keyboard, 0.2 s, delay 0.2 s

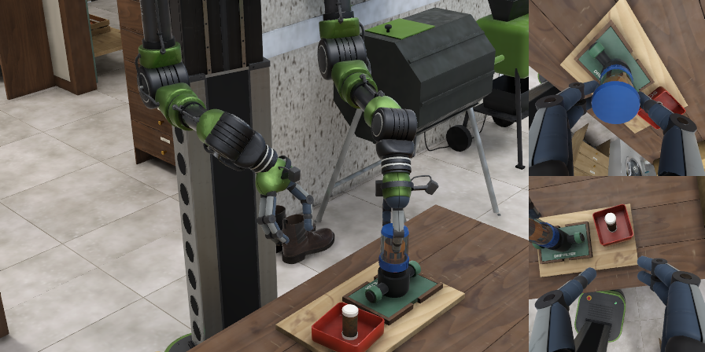R 29 838 1441, 30 89 -34, -75 0 -66, 58, tips 0 -38 146, 12 36 147, -12 37 147. L 239 887 1480, 0 100 0, -2 0 -100, 48, tips 0 33 145, 12 -33 146, -12 -32 146. Base. Camera 1844, -2 44 90, 100 4 0

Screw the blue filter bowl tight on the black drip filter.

L> d1 f2 x15
